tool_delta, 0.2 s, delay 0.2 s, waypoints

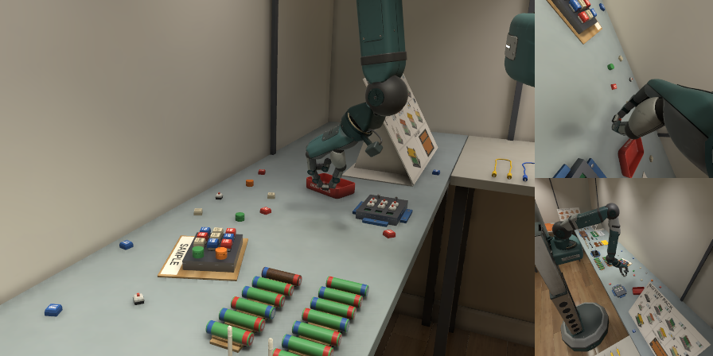R 126 342 1011, 10 94 34, -95 0 31, 3, tips 15 34 124, 16 59 126, 6 44 70. Base. Camera 426, 0 31 95, 100 -1 0

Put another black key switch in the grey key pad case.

R475427530507499516498t501503499i500497499m500500500 B500500500
